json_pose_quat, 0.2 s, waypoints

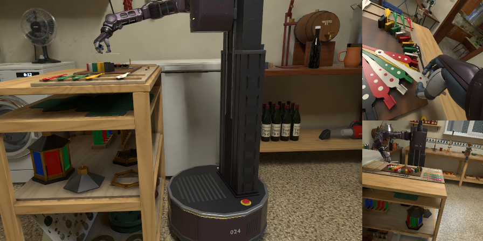R 527 -308 921, -11 13 -99, 76 65 0, 13, tips 14 21 91, 15 55 92, 5 37 58, -8 34 51, -18 33 47. Base. Camera 419 1175 944, -19 -94 -27, -98 20 -2
{"arm": {"position": [0.527, -0.308, 0.921], "rotation": [0.078, -0.416, -0.905, -0.035], "gripper": 0.013, "thumb": [0.014, 0.021, 0.091], "index": [0.015, 0.055, 0.092], "middle": [0.005, 0.037, 0.058], "ring": [-0.008, 0.034, 0.051], "little": [-0.018, 0.033, 0.047]}, "base": [0.000, 0.000, 0.000]}

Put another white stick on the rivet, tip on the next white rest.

{"arm": {"position": [0.516, -0.235, 0.920], "rotation": [0.088, -0.269, -0.959, -0.026], "gripper": 0.010, "thumb": [0.013, 0.022, 0.090], "index": [0.015, 0.052, 0.090], "middle": [0.005, 0.037, 0.059], "ring": [-0.009, 0.034, 0.052], "little": [-0.017, 0.033, 0.047]}}
